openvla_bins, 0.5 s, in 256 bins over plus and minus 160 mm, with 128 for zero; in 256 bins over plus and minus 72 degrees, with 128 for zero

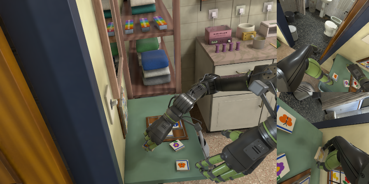R 50 217 915, -40 57 72, -53 50 -69, 28, tips 15 17 124, 15 74 125, 7 44 63, -10 42 56, -22 42 51. L 193 148 567, -29 23 93, 66 -66 37, 96, tips 15 12 123, 21 -106 124, 4 -106 125, -13 -107 122, -28 -104 102. Base. Camera 738, -12 -83 -54

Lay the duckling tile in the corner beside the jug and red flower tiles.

163 113 146 118 77 95 32 128 128 128 128 128 128 128 128 128 128 128 128 128 128 128 128 128 128 128 128 128 255 128 128 128 128 128 128 128 128 128 128 128 128 128 128 128 128 128 128
